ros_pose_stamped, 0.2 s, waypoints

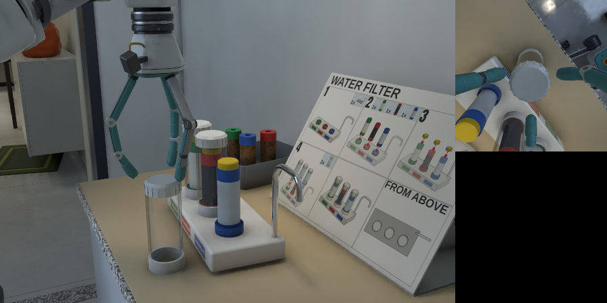R 380 -368 168, 0 0 -100, -43 90 0, 71, tips 0 -42 199, 36 21 200, -36 21 199. Base. Camera 235 -1075 409, 32 90 -29, 94 -34 -1
pose: {position: {x: 0.3802, y: -0.3675, z: 0.1683}, orientation: {x: -0.220, y: 0.976, z: -0.001, w: 0.001}}
gripper: {position: 0.0711}
thumb: {thumb_x: 0.0000, thumb_y: -0.0422, thumb_z: 0.1991}
index: {index_x: 0.0361, index_y: 0.0210, index_z: 0.1998}
middle: {middle_x: -0.0363, middle_y: 0.0209, middle_z: 0.1994}
base: {forward: 0.0000, left: 0.0000, turn_left: 0.000}

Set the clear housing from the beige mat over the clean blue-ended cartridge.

pose: {position: {x: 0.3807, y: -0.3698, z: 0.1436}, orientation: {x: -0.222, y: 0.975, z: -0.001, w: 0.001}}
gripper: {position: 0.0543}
thumb: {thumb_x: 0.0000, thumb_y: -0.0339, thumb_z: 0.1991}
index: {index_x: 0.0278, index_y: 0.0156, index_z: 0.1998}
middle: {middle_x: -0.0292, middle_y: 0.0163, middle_z: 0.1994}
base: {forward: 0.0000, left: 0.0009, turn_left: 0.000}
